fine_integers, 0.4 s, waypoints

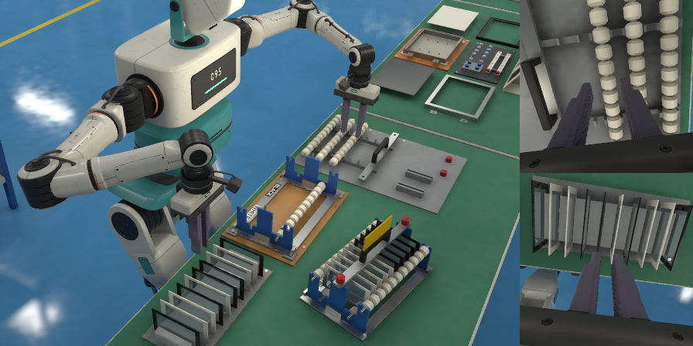R 340 -355 174, 0 0 -100, 0 -100 0, 15. L 383 408 79, 0 0 -100, -100 0 0, 37. Base. Camera 937 -1163 1116, -39 70 -60, 86 51 3
33952,-35508,17416,-31405,20,-44,1518,38285,40825,7905,22179,-22178,18,3722,0,0,0

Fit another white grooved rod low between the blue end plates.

33931,-35498,17402,-31413,18,-39,1518,38028,41454,2708,22220,-22203,-2,3722,-4,0,2
